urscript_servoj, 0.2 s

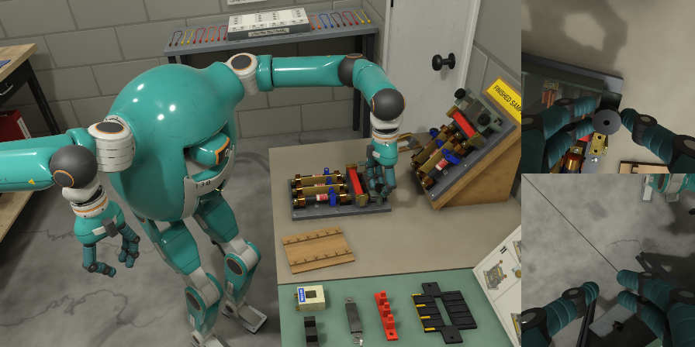R joints 105 121 -65 126 116 -95 -60, 330 -405 172, 0 0 -100, -5 100 0, 17, tips 0 -17 145, 12 16 146, -12 16 147. L joints 101 58 -61 86 90 -98 -165, 569 193 75, 0 0 -100, 81 -58 0, 22, tips 0 20 145, 12 -20 146, -12 -19 146. Torso joints 409. Base. Camera 964 -597 772, -59 56 -59, 74 66 -11
servoj([1.8359, 2.1113, -1.1411, 2.1907, 2.0181, -1.6597, -1.0549]) # right
rq_move(221) # right
set_thumb([0.000, -0.017, 0.145]) # right
set_index([0.012, 0.016, 0.146]) # right
set_middle([-0.012, 0.016, 0.147]) # right
servoj([1.7583, 1.0141, -1.0673, 1.4949, 1.5702, -1.7143, -2.8880]) # left
rq_move(211) # left
set_thumb([0.000, 0.020, 0.145]) # left
set_index([0.012, -0.020, 0.146]) # left
set_middle([-0.012, -0.019, 0.146]) # left
set_torso([0.409])
set_base([0.000, 0.000, 0.0000])

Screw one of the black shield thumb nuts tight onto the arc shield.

rq_move(222) # right
servoj([1.7571, 1.0149, -1.0663, 1.4952, 1.5703, -1.7147, -2.8939]) # left
rq_move(199) # left
set_thumb([0.000, 0.022, 0.145]) # left
set_index([0.012, -0.023, 0.146]) # left
set_middle([-0.012, -0.022, 0.146]) # left
set_base([0.000, 0.000, -0.0002])
